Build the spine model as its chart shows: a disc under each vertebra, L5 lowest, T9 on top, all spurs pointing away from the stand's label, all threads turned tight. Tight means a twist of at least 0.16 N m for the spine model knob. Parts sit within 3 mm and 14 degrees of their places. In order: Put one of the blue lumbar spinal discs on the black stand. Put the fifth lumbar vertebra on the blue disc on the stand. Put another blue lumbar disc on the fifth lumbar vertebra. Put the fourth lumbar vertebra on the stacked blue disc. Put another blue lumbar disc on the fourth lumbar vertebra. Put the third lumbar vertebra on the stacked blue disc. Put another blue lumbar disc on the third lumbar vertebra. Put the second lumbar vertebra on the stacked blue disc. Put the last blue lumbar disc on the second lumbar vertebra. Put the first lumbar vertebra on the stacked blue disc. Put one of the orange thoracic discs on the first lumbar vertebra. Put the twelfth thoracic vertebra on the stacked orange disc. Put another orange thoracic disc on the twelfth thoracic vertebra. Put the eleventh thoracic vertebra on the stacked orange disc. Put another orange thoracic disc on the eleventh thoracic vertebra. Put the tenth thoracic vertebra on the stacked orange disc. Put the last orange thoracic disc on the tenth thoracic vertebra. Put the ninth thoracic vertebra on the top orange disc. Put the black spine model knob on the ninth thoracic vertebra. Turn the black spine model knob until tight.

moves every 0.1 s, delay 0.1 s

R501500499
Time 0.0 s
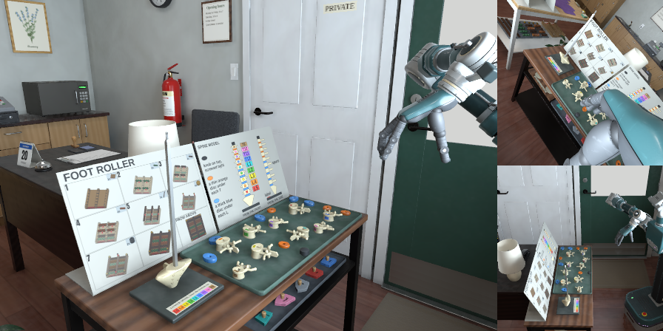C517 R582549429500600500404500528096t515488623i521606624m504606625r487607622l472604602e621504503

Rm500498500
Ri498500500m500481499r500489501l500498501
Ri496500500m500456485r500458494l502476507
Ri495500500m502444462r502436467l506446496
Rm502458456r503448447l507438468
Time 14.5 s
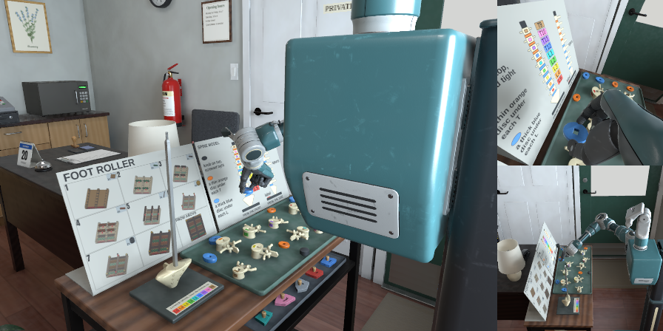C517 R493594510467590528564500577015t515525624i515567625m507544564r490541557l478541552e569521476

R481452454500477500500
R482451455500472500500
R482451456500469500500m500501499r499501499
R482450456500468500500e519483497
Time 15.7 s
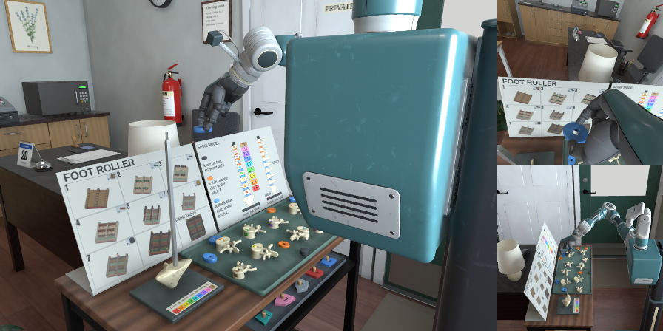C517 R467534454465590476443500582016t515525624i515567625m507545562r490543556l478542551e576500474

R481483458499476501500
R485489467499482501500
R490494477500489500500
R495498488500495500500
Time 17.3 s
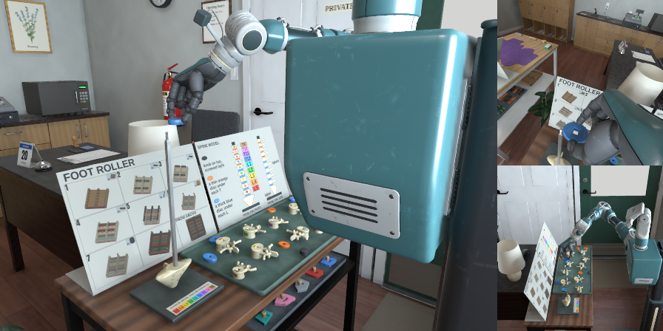C517 R458530437473590466422500562016t515525624i515567625m507545562r490543556l478542551e565495474

R491504488
R497505494
R500508497
R500510498
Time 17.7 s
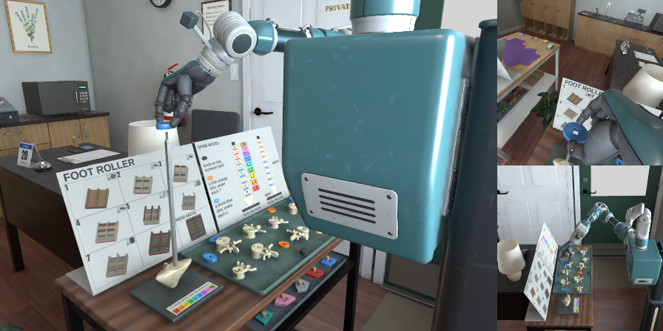C517 R453532433473590466422500562016t515525624i515567625m507545562r490543556l478542551e559495474

R500512498e502503501
R500513499
R501513498
R501515498
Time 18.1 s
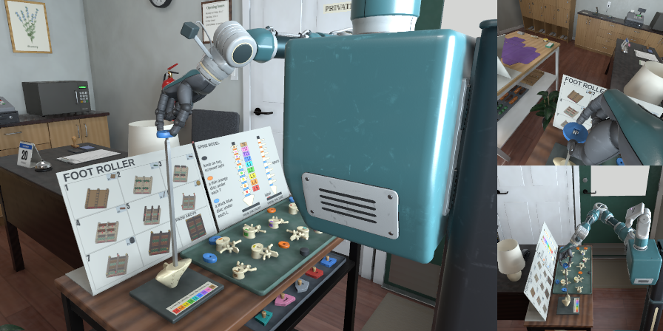C517 R453536433473590466422500562016t515525624i515567625m507545562r490543556l478542551e559496474

R500523499
R500532499
R500540498
R500543498e497519502
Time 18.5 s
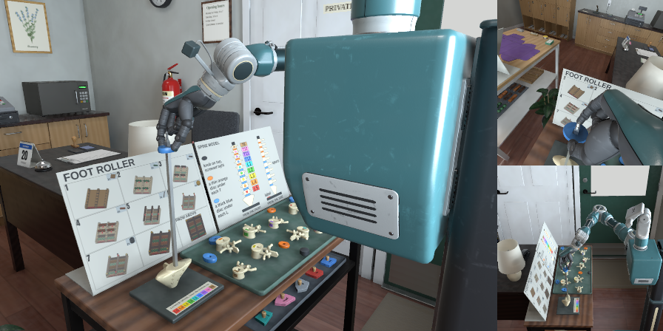C517 R453547433473590466422500562016t515525624i515567625m507545562r490543556l478542551e558503476

R500545498e497521502
R500545499e498521502
R500546499
R500546499
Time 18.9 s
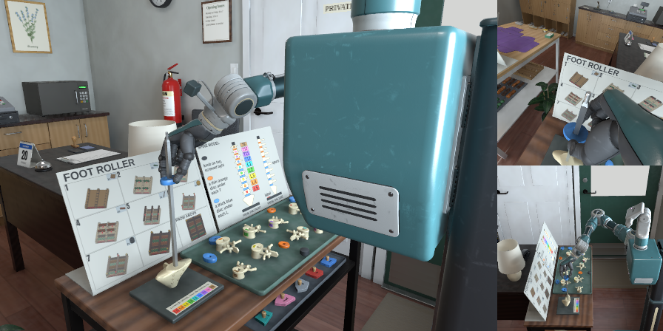C517 R453564433473590465421500562016t515525624i515567625m507545562r490543556l478542551e557509476

R500546499
R500545499e497525499
R500545499e495522498
R500545499
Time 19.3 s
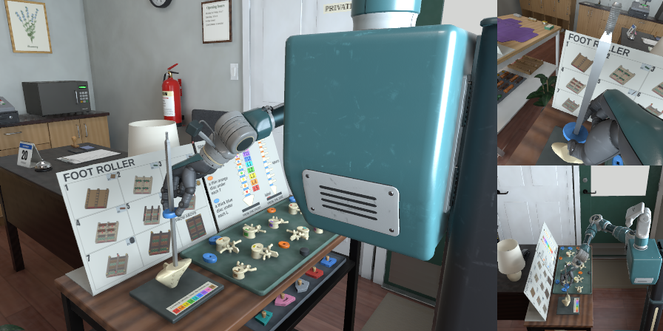C517 R453583433473590465421500562016t515525624i515567625m507545562r490543556l478542551e555520476

R500545499
R500545499
R500540499t500512497
R500533499e496519495
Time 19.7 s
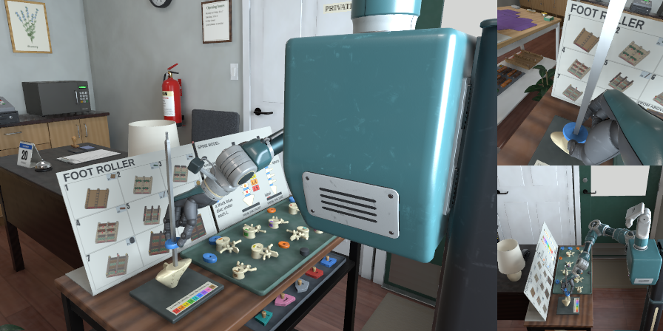C517 R453601433473590465421500562016t515525624i515567625m507545562r490543556l478542551e553531475

R500523499
R500515499
R500507499
hold
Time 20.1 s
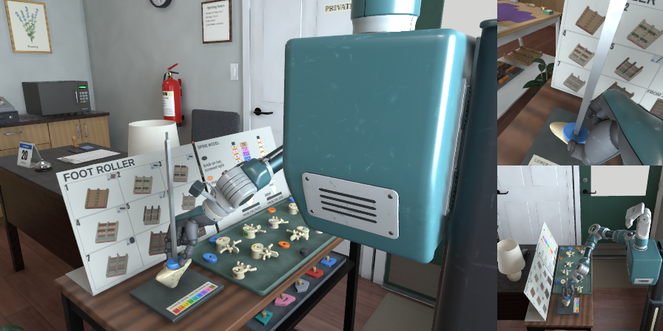C517 R453612433473590465421500562016t515525624i515567625m507545562r490543556l478542551e552537473

hold
Rt500506499i501494499
R500499499t500499500i500499500
Ri500501500
R500497500t500499500i500502500
R502492502t500498500i500502500
R505487506t500498500i500503500
